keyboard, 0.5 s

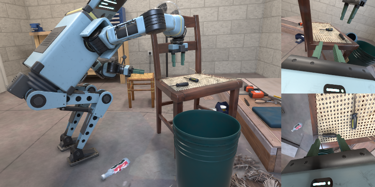R 221 196 1181, 1 100 0, 89 -1 46, 55. L -1 253 1284, 98 16 -6, -6 0 -100, 35. Camera 782, -2 30 95, 100 5 0

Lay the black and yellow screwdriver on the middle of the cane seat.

R> a4 r2 s2
